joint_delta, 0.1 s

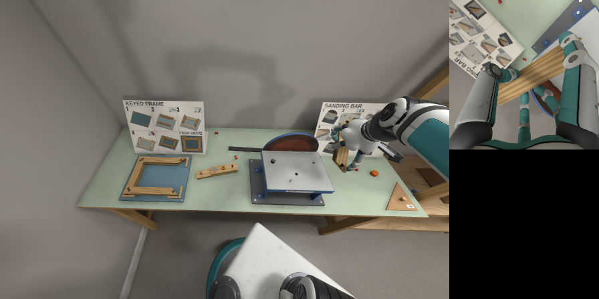R joints -13 -11 119 0 42 -100, 541 112 310, 48 11 -87, -36 93 -9, 37, tips 0 -26 146, 89 -29 145, 15 23 146, -15 23 146, -93 -30 144. Torso joints 617. Base. Camera -1 233 735, 47 37 -80, 62 -78 0

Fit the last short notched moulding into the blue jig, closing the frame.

R433466499508551537485t500513494i501500500m498487495r502487495l502500501 B500500500
